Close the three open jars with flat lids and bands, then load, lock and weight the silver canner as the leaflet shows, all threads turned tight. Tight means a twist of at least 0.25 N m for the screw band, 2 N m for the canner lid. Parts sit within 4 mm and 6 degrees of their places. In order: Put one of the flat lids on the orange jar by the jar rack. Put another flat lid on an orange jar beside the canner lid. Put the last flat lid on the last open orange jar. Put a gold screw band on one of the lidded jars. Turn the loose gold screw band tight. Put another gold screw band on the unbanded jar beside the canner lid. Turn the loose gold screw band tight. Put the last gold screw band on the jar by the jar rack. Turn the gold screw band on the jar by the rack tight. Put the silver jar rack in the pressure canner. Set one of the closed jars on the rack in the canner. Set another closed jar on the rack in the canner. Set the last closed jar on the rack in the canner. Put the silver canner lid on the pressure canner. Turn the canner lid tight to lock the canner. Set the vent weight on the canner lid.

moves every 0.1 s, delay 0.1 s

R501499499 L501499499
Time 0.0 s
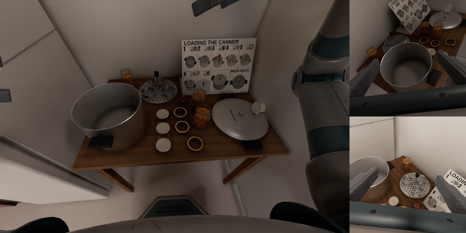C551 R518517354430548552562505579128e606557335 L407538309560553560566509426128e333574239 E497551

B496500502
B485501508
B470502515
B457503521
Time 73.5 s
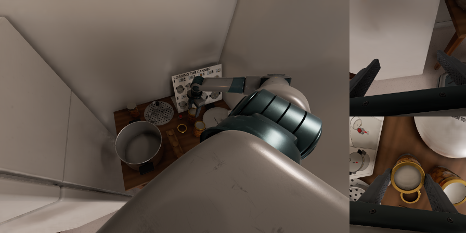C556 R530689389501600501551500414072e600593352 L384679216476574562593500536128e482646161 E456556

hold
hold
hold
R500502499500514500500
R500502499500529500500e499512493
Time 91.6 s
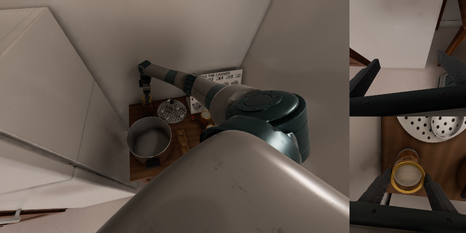C556 R444684415485599497519500402071e521605367 L384679215476575562593500536128e483646161 E456556

R499505498
R499502499
R499500499
R498499499501500499500
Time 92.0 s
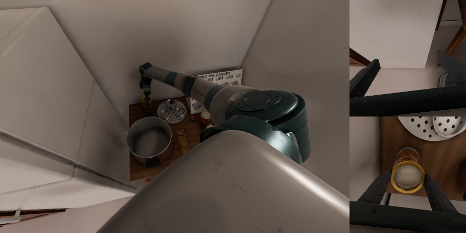C556 R443687415484599496520500402071e521606366 L384679215476575562593500536128e483646161 E456556

R497499498501500498500
R498501498502500494500
R498503498502500490500
R499504498503500487500
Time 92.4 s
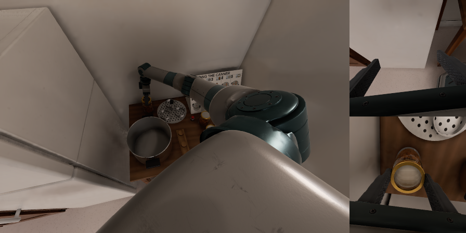C556 R442687415486599497520500402071e518606366 L384679215476575562593500536128e483646161 E456556

R500504499503500487500
R501505499
R502504500
R502503499
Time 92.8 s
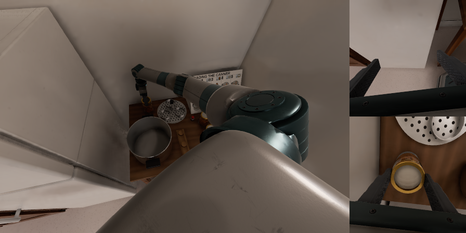C556 R442690415500600500520500402071e508604365 L384679215476575562593500536128e483646161 E456556

R502502500 L501499499
hold
hold
hold
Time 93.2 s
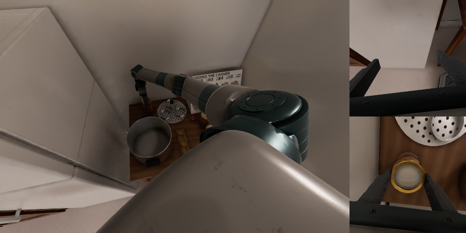C556 R442690415500600500520500402071e508604365 L384679216476574562593500536128e483646161 E456556

R501502499500513500500
R501502499500528500500
R501503499500545500500
R501503498500557500500
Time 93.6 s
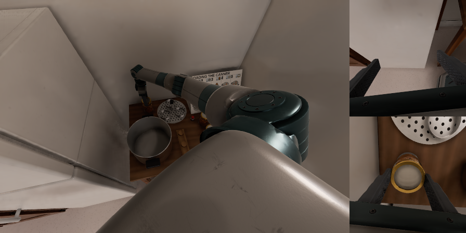C556 R442690415500600500502500400071e507604364 L384679216476574562593500536128e483646161 E456556

R501503498500564500500
R501503498500566500500e496505495
R501503498500567500500
R500503498500567500500
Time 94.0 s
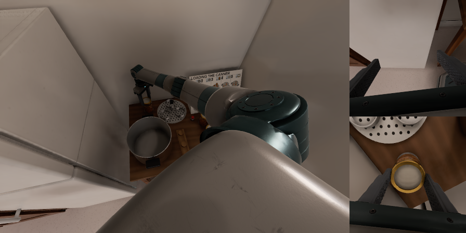C556 R442690415500600500443500418071e507606363 L384679216476574562593500536128e483646161 E456556

R500503497500568500500
R500503497500568500500
R500503497500568500500
R500503498500567500500
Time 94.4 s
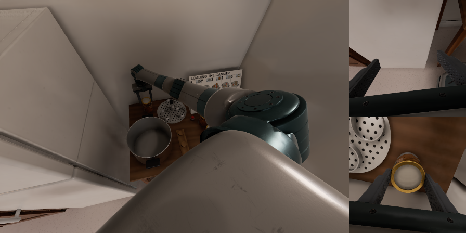C556 R442690415501600500402500482071e505608361 L384679216476574562593500536128e482646161 E456556

R500503498500567500500
R499504498500567500500
R499504498501568500500e495506493
R499504498501568501500e496507493
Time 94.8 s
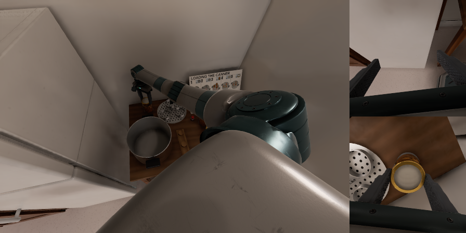C556 R442690415501600499417501556071e503610359 L384679216476574562593500536128e482646161 E456556

R499504498501568501500
R499504499501566501500
R499504499500559501500
R499504499500548501500
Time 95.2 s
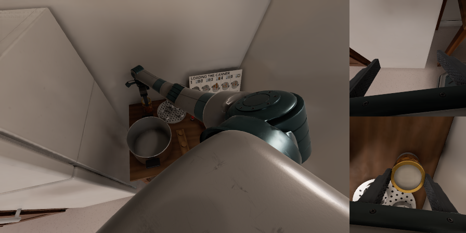C556 R442690415501600500481500598071e501612357 L384680216476574562593500536128e482646161 E456556

R499504499501531501500
hold
hold
hold
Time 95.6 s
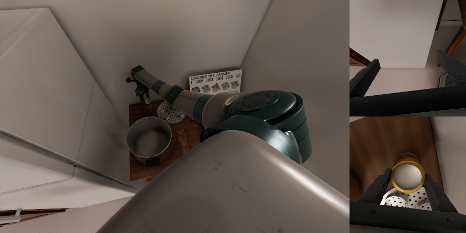C556 R442691415500600500524500597071e500614355 L384680216476574562593500536128e482646162 E456556

hold
R500502500500501500513
R500499500500498500500
R500489500500487500500
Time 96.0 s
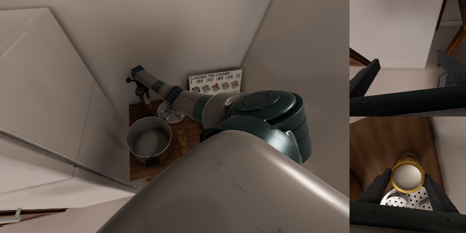C556 R442691415500600499525500597084e500614355 L384680216476574562593500536128e482646161 E456556

R501479500501473501500
R502480499501457501500
R502487499501445500500e510492511
R501495498500437500500e507490513
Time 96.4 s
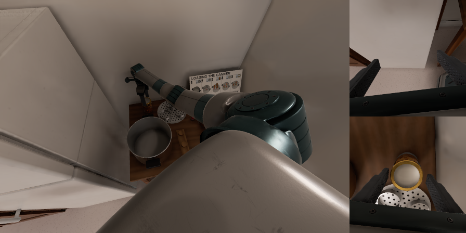C556 R442687415500600500500500600084e503614355 L384679215476574562593500536128e483646161 E456556

R500497499500435500474
R500499499499434500500
R501498499499434500500
R501498499499434500500
